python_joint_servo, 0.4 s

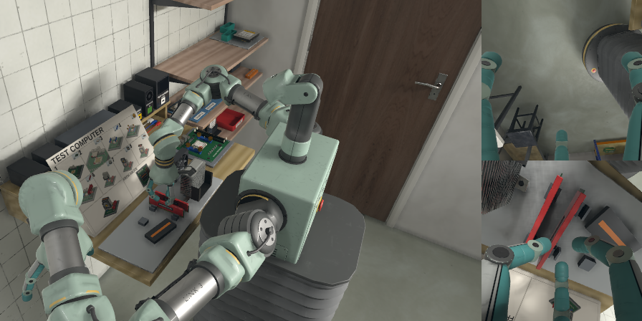R joints 97 24 -114 112 -115 80 156, 429 -79 80, 0 0 -100, 1 100 0, 30, tips 0 -23 146, 20 11 147, -20 11 147. L joints 139 81 -114 119 -123 138 -85, 329 428 307, -1 0 -100, 30 -95 0, 142, tips 0 82 147, 71 -41 147, -71 -41 147. Torso joints 369. Base. Camera -89 765 1011, 24 -76 -60, -92 -38 12
right.servo_j([1.690, 0.411, -1.985, 1.960, -2.011, 1.404, 2.717])
right.gripper.move(0.030)
right.move_thumb(0.000, -0.023, 0.146)
right.move_index(0.020, 0.011, 0.147)
right.move_middle(-0.020, 0.011, 0.147)
left.servo_j([2.426, 1.407, -1.983, 2.079, -2.154, 2.410, -1.486])
left.gripper.move(0.142)
left.move_thumb(0.000, 0.082, 0.147)
left.move_index(0.071, -0.041, 0.147)
left.move_middle(-0.071, -0.041, 0.147)
torso.move(0.369)
base.move(0.000, 0.000, 0.000)

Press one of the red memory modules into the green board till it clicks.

right.servo_j([1.684, 0.414, -1.990, 1.960, -2.017, 1.399, 2.714])
right.move_middle(-0.019, 0.012, 0.147)
